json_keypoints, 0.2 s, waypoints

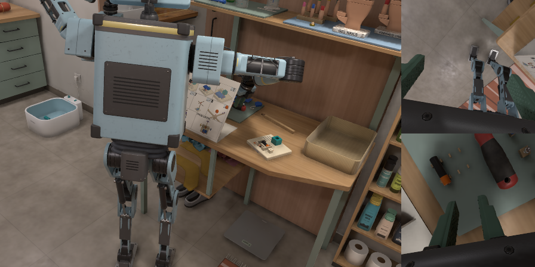R 382 -410 81, 25 19 -95, 68 -74 4, 27. L 380 261 358, 0 0 -100, 0 -100 0, 110. Base. Camera -1281 -305 900, 85 4 -53, 10 -99 8
{"right": {"points": [351.8, -432.1, 195.2, 365.9, -392.6, 80.3, 397.7, -427.1, 81.9]}, "left": {"points": [379.6, 260.9, 478.0, 379.5, 195.9, 357.9, 379.6, 325.9, 358.0]}, "base": [0.0, 0.0, 0.000]}

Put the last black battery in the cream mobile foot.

{"right": {"points": [381.6, -378.2, 214.4, 375.4, -353.2, 94.8, 412.8, -381.6, 96.2]}, "left": {"points": [379.7, 261.5, 477.6, 379.5, 196.3, 357.7, 379.6, 326.3, 357.6]}, "base": [0.1, 0.0, 0.000]}
